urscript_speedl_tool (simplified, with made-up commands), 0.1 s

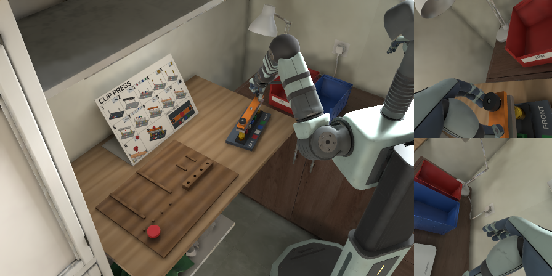R 758 774 1286, 0 100 0, -30 0 95, 81, tips 13 -10 103, 18 89 104, 3 90 105, -11 90 102. L 215 957 1282, 0 100 1, 23 1 -97, 42, tips 13 -13 104, 18 -70 106, 5 -65 105, -9 -34 55. Base. Camera 1091, 0 69 73, 100 0 0

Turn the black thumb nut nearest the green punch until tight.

right: speedl(in_tool([-0.007, -0.002, 0.001, 0.00, 0.00, 0.00]), a=5)
right: rq_move(0)
right: set_thumb([0.000, 0.000, 0.000])
right: set_index([0.000, 0.000, 0.000])
right: set_middle([0.000, 0.000, 0.000])
right: set_ring([0.000, 0.000, 0.000])
left: speedl(in_tool([0.091, 0.021, -0.001, 0.00, 0.00, 0.00]), a=5)
left: rq_move(120)
left: set_thumb([0.000, 0.000, 0.000])
left: set_index([0.000, 0.000, 0.000])
left: set_middle([0.000, 0.000, 0.000])
left: set_ring([0.000, 0.000, 0.000])
set_base([0.000, 0.000, 0.00])
